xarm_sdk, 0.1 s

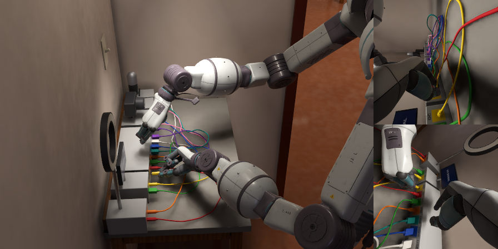R 781 29 125, 46 -12 -88, 24 97 -1, 10, tips 21 36 153, 23 80 155, 9 54 93. L 698 119 44, 81 16 -56, -27 96 -11, 0, tips 21 -48 154, 25 -68 156, 9 -55 79. Base. Camera 327 1274 1084, 19 -80 -57, -98 -21 -4
right.set_servo_cartesian([781.0, 29.3, 124.5, -179.5, 28.1, 166.2])
right.set_gripper_position(74)
right.move_thumb(21.3, 36.3, 153.3)
right.move_index(23.1, 80.0, 155.1)
right.move_middle(8.7, 54.2, 93.0)
left.set_servo_cartesian([697.7, 119.4, 43.8, -168.8, 55.3, -155.0])
left.set_gripper_position(0)
left.move_thumb(21.1, -47.6, 153.6)
left.move_index(25.2, -68.2, 155.6)
left.move_middle(8.6, -55.3, 78.6)
base.move(0.0, 0.0, 0.0)

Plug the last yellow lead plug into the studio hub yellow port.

right.set_servo_cartesian([781.1, 29.4, 124.0, -179.5, 28.1, 166.2])
right.set_gripper_position(77)
right.move_thumb(21.4, 37.0, 153.3)
right.move_index(22.7, 80.2, 155.1)
right.move_middle(8.6, 54.2, 93.4)
left.set_servo_cartesian([700.5, 119.8, 42.8, -168.9, 55.3, -155.1])
left.move_thumb(24.1, -70.6, 144.6)
left.move_index(28.8, -45.0, 146.7)
left.move_middle(8.6, -55.3, 78.5)
